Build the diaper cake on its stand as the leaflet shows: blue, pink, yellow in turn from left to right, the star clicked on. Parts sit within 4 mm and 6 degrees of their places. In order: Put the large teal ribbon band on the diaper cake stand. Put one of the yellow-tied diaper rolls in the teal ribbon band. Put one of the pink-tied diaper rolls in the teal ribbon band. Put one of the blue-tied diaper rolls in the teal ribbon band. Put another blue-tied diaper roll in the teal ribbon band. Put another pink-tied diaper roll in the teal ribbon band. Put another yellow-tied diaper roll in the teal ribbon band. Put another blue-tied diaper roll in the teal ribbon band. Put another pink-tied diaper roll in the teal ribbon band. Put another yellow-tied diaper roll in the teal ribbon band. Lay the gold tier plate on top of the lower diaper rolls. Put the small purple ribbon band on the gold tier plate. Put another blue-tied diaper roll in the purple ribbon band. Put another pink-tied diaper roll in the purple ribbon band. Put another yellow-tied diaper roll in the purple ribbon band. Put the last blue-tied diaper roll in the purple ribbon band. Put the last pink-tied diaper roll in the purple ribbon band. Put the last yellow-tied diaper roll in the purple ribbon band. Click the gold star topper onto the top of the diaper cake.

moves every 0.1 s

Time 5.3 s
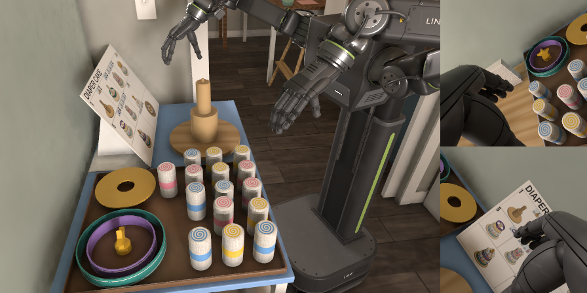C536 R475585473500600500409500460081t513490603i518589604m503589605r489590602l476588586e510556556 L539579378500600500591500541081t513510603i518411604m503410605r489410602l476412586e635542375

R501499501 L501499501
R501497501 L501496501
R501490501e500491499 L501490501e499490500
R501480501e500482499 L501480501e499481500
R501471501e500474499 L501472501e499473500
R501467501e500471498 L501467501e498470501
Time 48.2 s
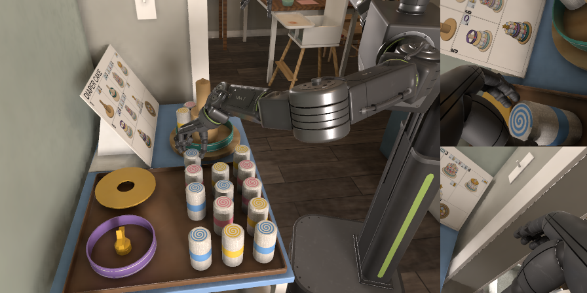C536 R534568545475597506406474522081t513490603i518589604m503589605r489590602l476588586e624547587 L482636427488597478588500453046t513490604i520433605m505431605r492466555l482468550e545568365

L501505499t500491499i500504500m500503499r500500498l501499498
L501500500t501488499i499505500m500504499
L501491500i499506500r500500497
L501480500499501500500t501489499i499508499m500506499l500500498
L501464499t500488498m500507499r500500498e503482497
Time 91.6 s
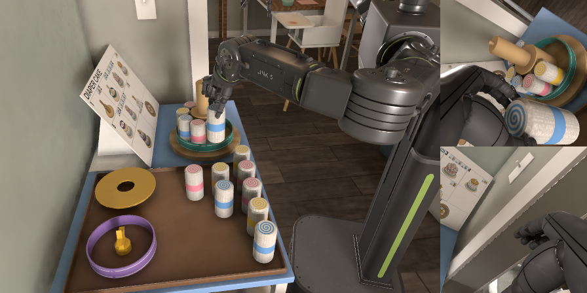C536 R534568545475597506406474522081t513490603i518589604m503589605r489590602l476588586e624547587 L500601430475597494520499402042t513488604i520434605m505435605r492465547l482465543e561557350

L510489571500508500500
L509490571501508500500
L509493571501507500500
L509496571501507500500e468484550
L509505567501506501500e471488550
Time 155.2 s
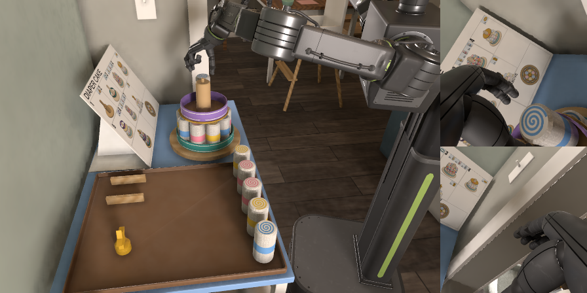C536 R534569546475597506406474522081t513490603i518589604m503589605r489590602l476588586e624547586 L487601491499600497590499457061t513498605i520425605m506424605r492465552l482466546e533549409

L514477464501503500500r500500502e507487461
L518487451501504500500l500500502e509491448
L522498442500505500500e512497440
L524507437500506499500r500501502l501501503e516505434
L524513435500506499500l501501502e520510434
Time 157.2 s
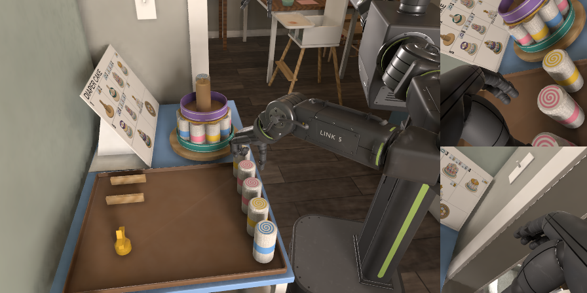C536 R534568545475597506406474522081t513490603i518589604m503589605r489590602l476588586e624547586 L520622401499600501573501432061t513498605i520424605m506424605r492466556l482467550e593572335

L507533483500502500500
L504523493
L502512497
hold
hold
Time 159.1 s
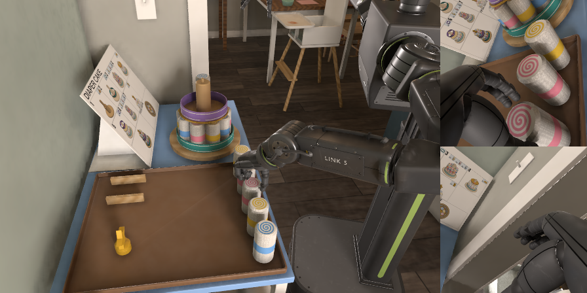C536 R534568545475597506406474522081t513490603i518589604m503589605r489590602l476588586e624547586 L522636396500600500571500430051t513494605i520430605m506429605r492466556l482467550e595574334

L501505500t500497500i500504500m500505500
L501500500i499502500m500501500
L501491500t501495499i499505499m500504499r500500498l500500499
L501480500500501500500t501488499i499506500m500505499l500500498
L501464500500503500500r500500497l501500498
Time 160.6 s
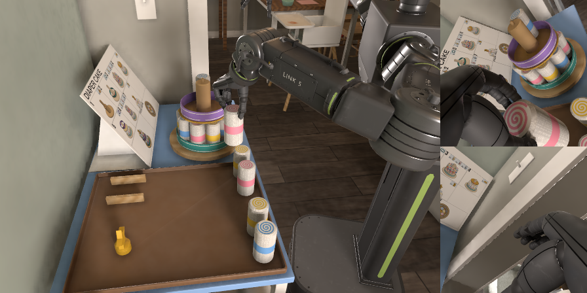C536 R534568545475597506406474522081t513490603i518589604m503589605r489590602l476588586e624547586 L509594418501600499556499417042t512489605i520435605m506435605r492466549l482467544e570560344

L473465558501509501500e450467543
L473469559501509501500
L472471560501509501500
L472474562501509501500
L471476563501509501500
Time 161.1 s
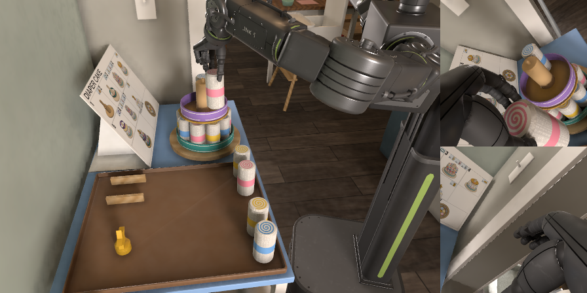C536 R534568545475597506406474522081t513490603i518589604m503589605r489590602l476588586e624547586 L497581442501600499545499410042t512489604i520435605m506435605r491466548l482466543e551549362

L471478563500509501500
L471481564500509501500e468487568
L471485564501509501500e472491572
L471490564501508501500
L472499561501507501500
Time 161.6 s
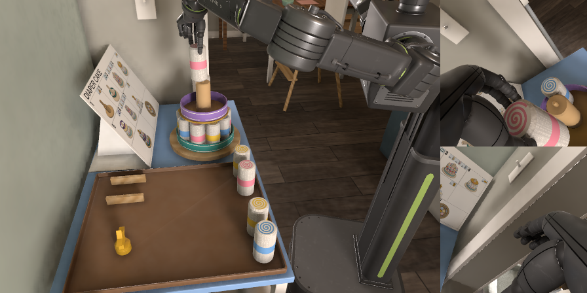C536 R534569545475597506406474522081t513490603i518589604m503589605r489590602l476588586e624547586 L485573468501600499533499405042t512489604i520435605m506435605r491466548l482466543e538544390

L474507556501506501500
L480518542501505501500
L486525528
L492521513500502501500
hold
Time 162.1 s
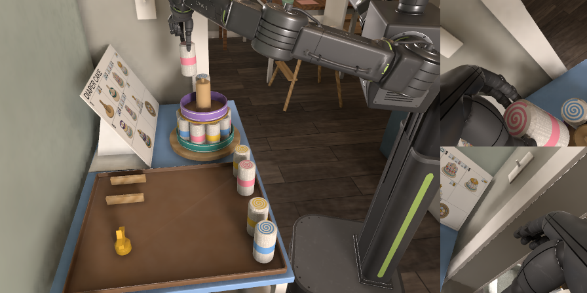C536 R534569546475597506406474522081t513490603i518589604m503589605r489590602l476588586e624547586 L477579485501600500526499403042t512489604i520435605m506435605r491466548l482466543e533549411

hold
L501501499
hold
L501500499500500501500
hold
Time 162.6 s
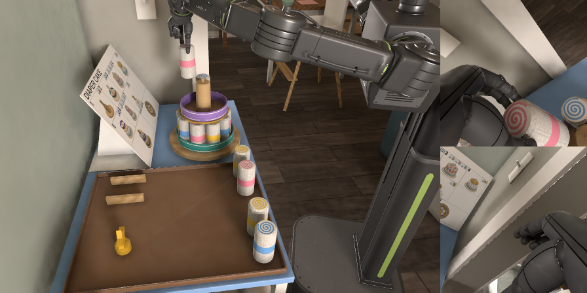C536 R534569546475597506406474522081t513490603i518589604m503589605r489590602l476588586e624547586 L476580485500600499526499403042t512489604i520435605m506435605r491466548l482466543e533549412

hold
L502512497501500502500
L503525497501500503500e498509487
L503540496e497515485
L503547497
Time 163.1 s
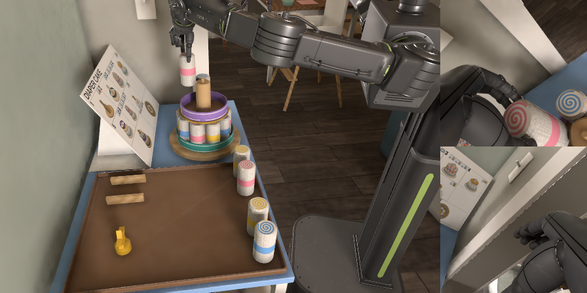C536 R534568545475597506406474522081t513490603i518589604m503589605r489590602l476588586e624547586 L477587485498600500526500403042t512489604i520435605m506435605r491466548l482466543e532551408

L502547498
L502542499
L501535500
L501529501
L502523501t502487499r500499499l500499499
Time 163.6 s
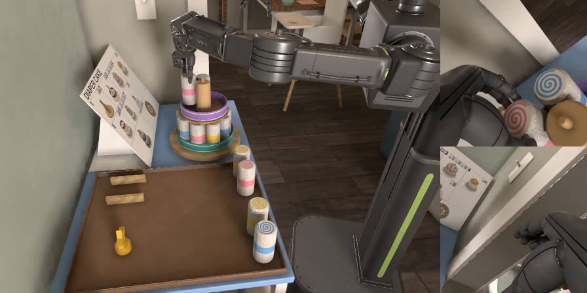C536 R534568545475597506406474522081t513490603i518589604m503589605r489590602l476588586e624547586 L477605485498600500525501403042t512489604i520435605m506435605r491466548l482466543e531559406

L502516501
L502510500
hold
hold
L501500499
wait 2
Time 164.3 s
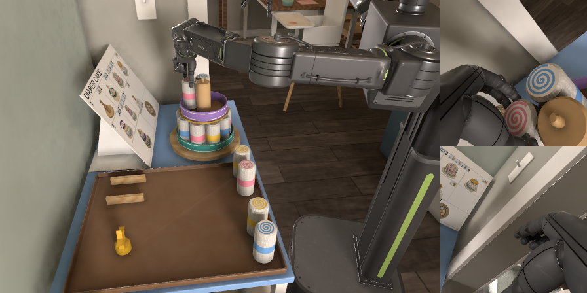C536 R534568545475597506406474522081t513490603i518589604m503589605r489590602l476588586e624547586 L477608486498600500526501403042t513489605i520435605m506435605r491465547l482465542e531562406

L501501499t500493499i499503499m500503499
Lt500499500i500500501m500501500
L501502499t500501500i500499500m500499500
L501501499t500502500i500498500m500498500
L501496499t500502500i500498500m500498500
L501489499t500503500i500497500m500497500
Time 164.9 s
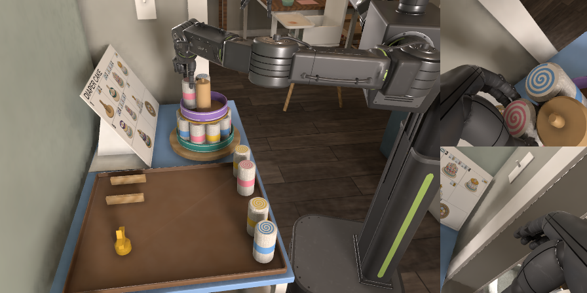C536 R534569545475597506406474522081t513490603i518589604m503589605r489590602l476588586e624547586 L477608486498600500526501403047t513492605i520432605m506433605r491465547l482465542e531562407

L501482499t500507500i500491500m500491500r500500502l500501501e501490503
L502477498t500505500r500501503l500501504e502487501
L505472494500499500500r500501506e502482497
L509469489500497500500l501501505e504482487
L516473479500496500500t499500500e506481473
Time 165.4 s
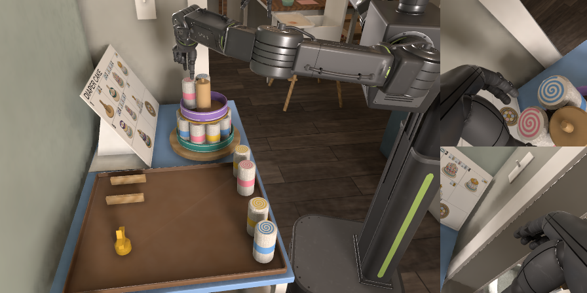C536 R534569546475597506406474522081t513490603i518589604m503589605r489590602l476588586e624547587 L478598484497600500527501404061t513498605i520424605m506424605r492466553l482467548e532556405

L524481469501495500500r500500502l501500503
L531494458501493499500r500500502
L537506451500492499500l500500501
L540516447500491498500
L541522447500490498500
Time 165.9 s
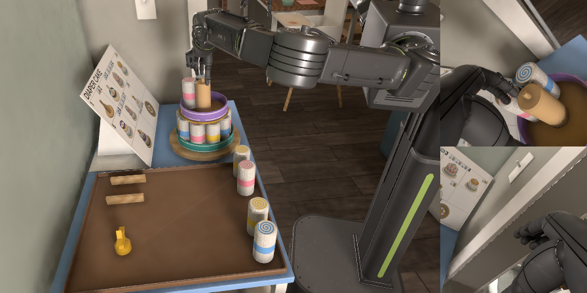C536 R534568545475597506406474522081t513490603i518589604m503589605r489590602l476588586e624547587 L491598467497600500537501407061t512497605i520424605m506424605r492466555l482467550e537551384

L540527447500489498500e528505442
L540530448500489498500e530506447
L539532450500489498500
L539534451500490498500
L538538453500490499500
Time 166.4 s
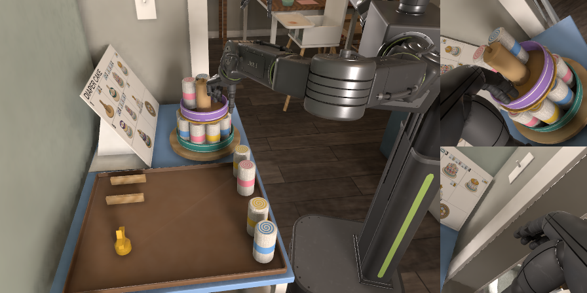C536 R534568545475597506406474522081t513490603i518589604m503589605r489590602l476588586e624547586 L506611446499600500551501414061t512497605i520424605m506424605r492466555l482467550e550555361

L536541455500490499500
L532544460500491499500
L527545466500492499500
L519542477
L512536487500497499500
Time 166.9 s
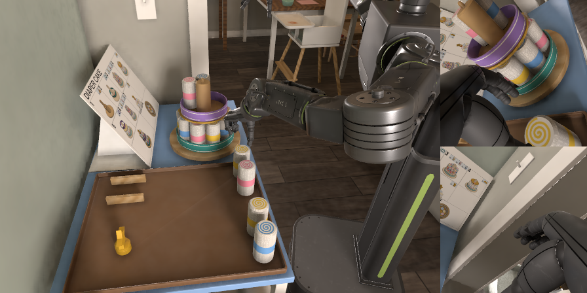C536 R534568545475597506406474522081t513490603i518589604m503589605r489590602l476588586e624547586 L517628432499600501560501420061t512497605i520424605m506424605r492466555l482467550e562564348

L506524494
hold
hold
hold
hold
L500508500499499500500t500498500i499503500m500503500e494498505
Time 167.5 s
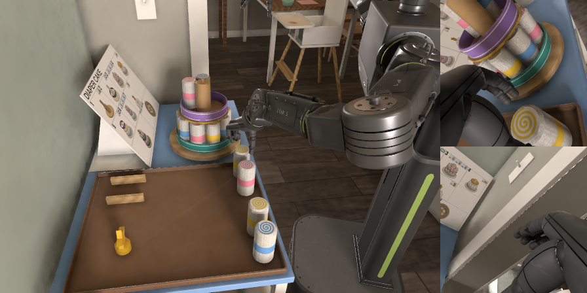C536 R534568545475597506406474522081t513490603i518589604m503589605r489590602l476588586e624547586 L518633431500600501561501421061t512497605i520424605m506424605r492466555l482467550e563567348

L499516500t500492500i499508500m500508500
L499516500t500489500i500512500m500512500
L500511500499500500500t500499500i500501500m500501500
Lt500495500i500502500m500503500
L502500500t501490499i499504500m500504499r500500497l500500498
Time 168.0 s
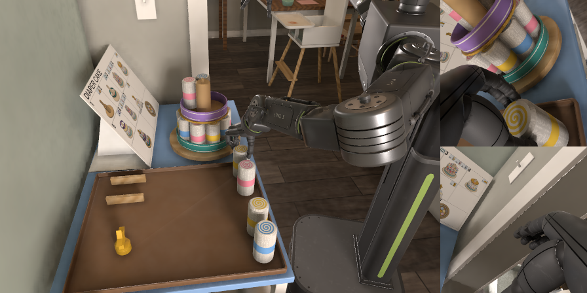C536 R534568545475597506406474522081t513490603i518589604m503589605r489590602l476588586e624547586 L517637431500600500562500421047t512491605i520432606m506431606r492466555l482467550e560567349

L501491500500499500500t501487498i500507499m500507498l501500498
L501480500500498500500
L501465500500496500500t500488498i500507499m499508498r500500498l501500498
L500452501500494500500m499507499r500500498
L496444505500492500500r500500498l500500498
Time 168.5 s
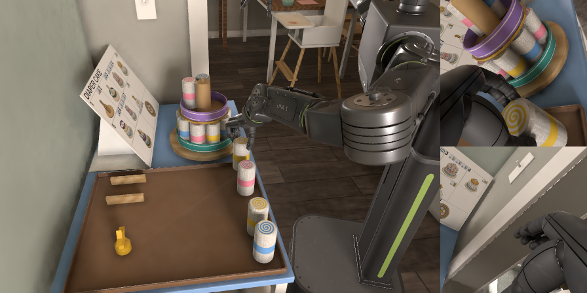C536 R534568545475597506406474522081t513490603i518589604m503589605r489590602l476588586e624547586 L517629432500600499565500424042t513488604i520434605m505433605r492466551l483467547e562565348

L491440511500492500500r500500498l500500498
L484440519500491500500e484472517
L477441526500491500500r500499498l500500498
L472443531500490500500
L470444533500490500500
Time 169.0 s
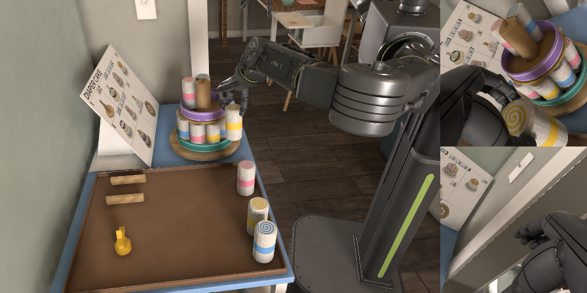C536 R534568545475597506406474522081t513490603i518589604m503589605r489590602l476588586e624547586 L511607438500600499573499431042t512488604i520434605m505433605r492466549l482467544e557554354

L469446535500489500500
L468448536500489501500r500499499l500499499
L466450538500488501500e476469548
L464453540500488501500e478470552
L462457542501489501500e479474556
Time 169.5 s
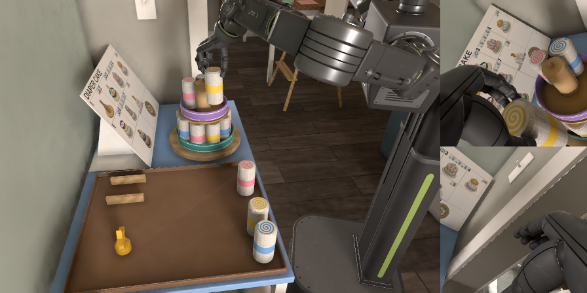C536 R534568545475597506406474522081t513490603i518589604m503589605r489590602l476588586e624547586 L498586452501600499582499443042t512488604i520434605m505433605r492464548l482466543e546542372

L461464544501490501500e481480559
L462477541500491501500
L465491538500492502500
L473507529500494502500
L481518520501495502500
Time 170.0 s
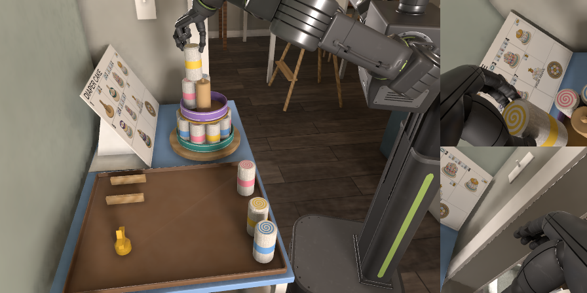C536 R534569546475597506406474522081t513490603i518589604m503589605r489590602l476588586e624547586 L481576470501600499589498455042t512488604i520434605m505433605r492464547l482466543e539537394

L489518509
hold
hold
hold
L501500499
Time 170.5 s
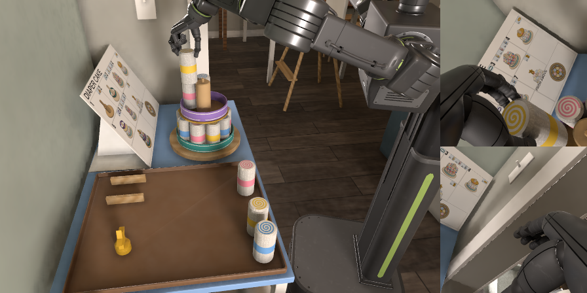C536 R534568545475597506406474522081t513490603i518589604m503589605r489590602l476588586e624547586 L478580473500600500591500458042t512488604i520434605m505433605r492464547l482466543e538539397

hold
hold
hold
L501500498
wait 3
L503512498500500501500
L505525497500500502500
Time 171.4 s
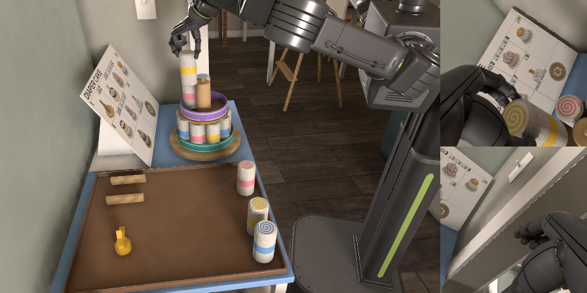C536 R534568545475597506406474522081t513490603i518589604m503589605r489590602l476588586e624547586 L479582473499600500591500458042t512488604i520434605m505433605r492464547l482466543e538539397

L505540497e496512495
L503547498e495515497
L502547498
L501542499i498506500m501507499r499499499l500499500
L501535499
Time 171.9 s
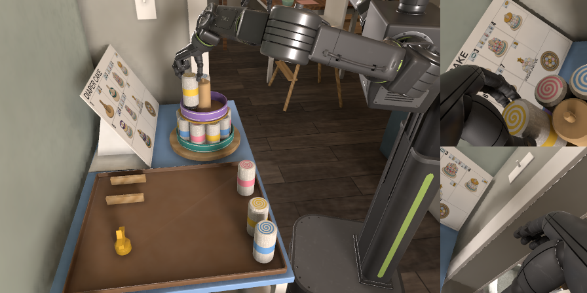C536 R534569545475597506406474522081t513490603i518589604m503589605r489590602l476588586e624547586 L479600472498600500591501458042t512488604i520434605m505433605r491464547l482466543e536545395

L500529500
L500523500
L500517501
L500510500
hold
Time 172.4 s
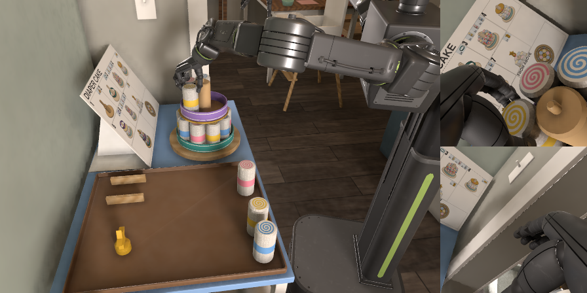C536 R534569545475597506406474522081t513490603i518589604m503589605r489590602l476588586e624547586 L479608473498600500591501458042t512488604i519434606m506434605r491464547l482465543e534550396

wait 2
Lt500494500i500503500m500503500
L500501500t500501500i500501500m500501500
Li500499500m500499500
Lt500501500i500498500m500498500
L501496499t500501500i500497500m500497500
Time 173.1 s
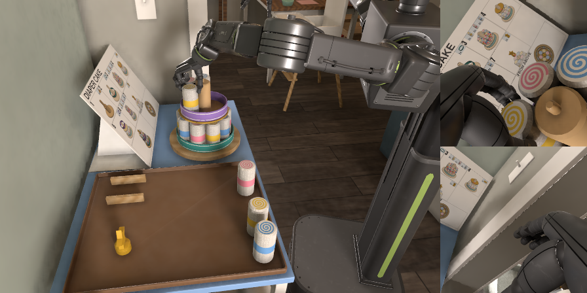C536 R534569545475597506406474522081t513490603i518589604m503589605r489590602l476588586e624547586 L479609473498600500591501458045t512490604i519433606m506432606r491464547l482465543e534550396

L501490499t500502500i500497500m500497500
L502482498t500507500i500491500m500492500r500501503l500501503e502492500
L502477498e503489500
L503471494r500502506l501501505e505486495
L506468487i500499499r500500503e507486488
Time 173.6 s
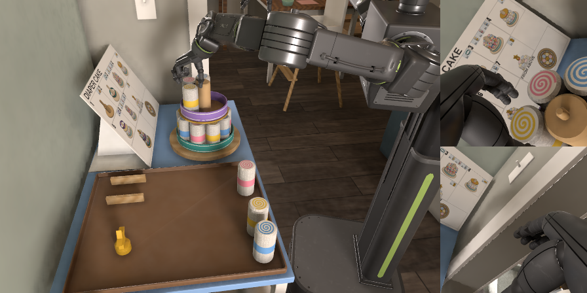C536 R534568545475597506406474522081t513490603i518589604m503589605r489590602l476588586e624547586 L479603473498600500591501458060t512497604i520424606m506424606r491465550l481466545e535547395

L512470473r500499503l500500502e512485473
L518476459r500500502l500500501
L523486445500499500500l500500501
L527494437
L529502433500499499500r500501501
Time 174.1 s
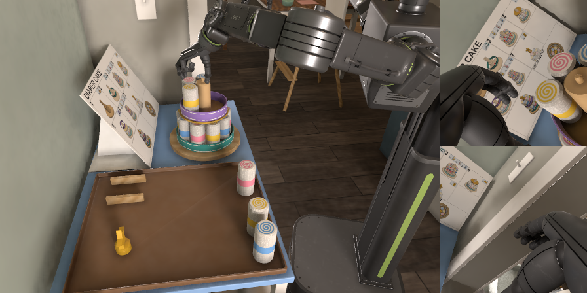C536 R534568545475597506406474522081t513490603i518589604m503589605r489590602l476588586e624547587 L485594457497600500591502458061t512498604i520424605m506423606r491465554l482467549e542543379

L529507432500499499500t501500500l501500501e534513439
L529512433e538517441
L529514433500499499500r500500501e541521445
L530517434l500501501
L529518434500498499500
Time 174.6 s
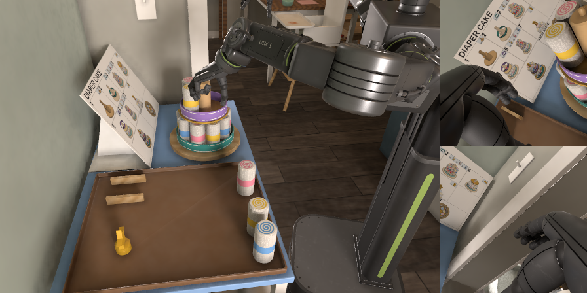C536 R534568545475597506406474522081t513490603i518589604m503589605r489590602l476588586e624547586 L497598430498600501591503460061t513498604i520424605m506423606r491466555l482467550e558551354

L529519434
L529520434499498499500
L529520434
L529521435499498498500
L528522435
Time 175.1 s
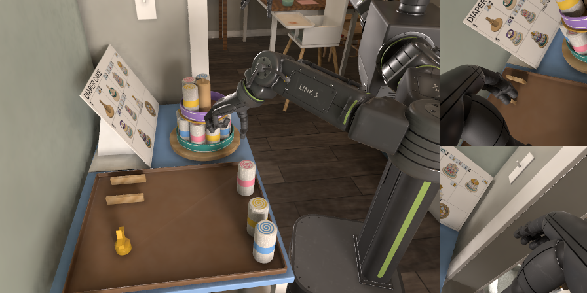C536 R534568545475597506406474522081t513490603i518589604m503589605r489590602l476588586e624547586 L508606403498600501592502462061t513498604i520424605m506423606r491466556l482468551e581567338

L528523435
L528524436500499499500e563541492
L528525436e563539497
L528527437500498500500e558535503
L527529439e553528506
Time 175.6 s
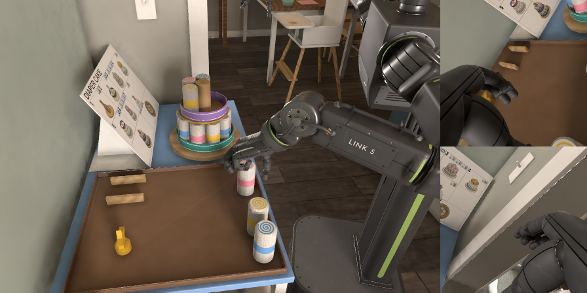C536 R534568545475597506406474522081t513490603i518589604m503589605r489590602l476588586e624547586 L519615377499600501593501463061t513498604i520424605m506423606r491466556l482468551e607583335

L525533445499498499500e546521507
L521536453e534517508
L515537468
L508534482
L504523493
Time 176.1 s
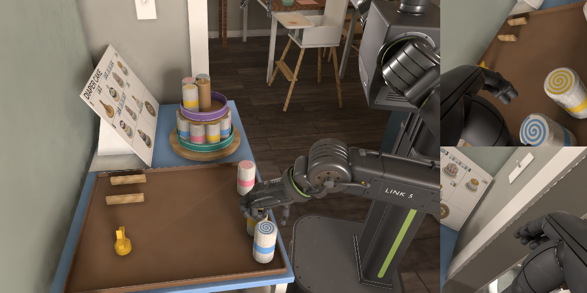C536 R534568545475597506406474522081t513490603i518589604m503589605r489590602l476588586e624547586 L526629360500600501594501465061t513498604i520424605m506423606r491466556l482468551e620589337

L502513498
L502504500
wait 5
L501499501
hold
hold
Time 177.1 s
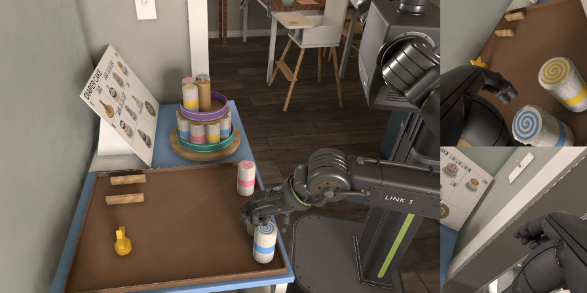C536 R534568545475597506406474522081t513490603i518589604m503589605r489590602l476588586e624547586 L527633360500600500594500465061t513498604i520424605m506423606r491466556l482468551e621589337

hold
L502508501t500496500i500504500m500503499
L502515501500499500500t500491500i500510500m500508499
L502516501t500488500i500512500m500512500
L502511501t500496500i500502500m500502500l500500499e501503501
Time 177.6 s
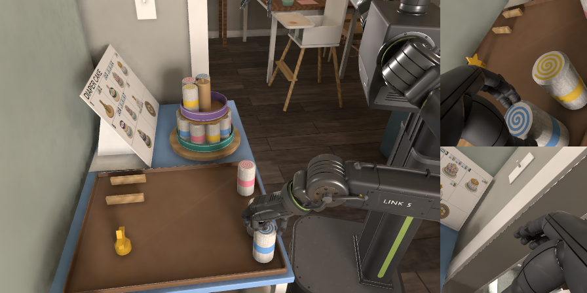C536 R534568545475597506406474522081t513490603i518589604m503589605r489590602l476588586e624547586 L527637360500600500594500466044t513490604i520434605m506432605r491466556l482468551e621589337

Lt500492500i500503500m500503500r500500498l501500498e501503501
L501500500t500488499i500505500m500503499
L501490500r500500497l501500498
L501479500500498500500t501488498i500507499m500507499l501500498
L501463500500495500500i499508499r500500498l501500498e500499500
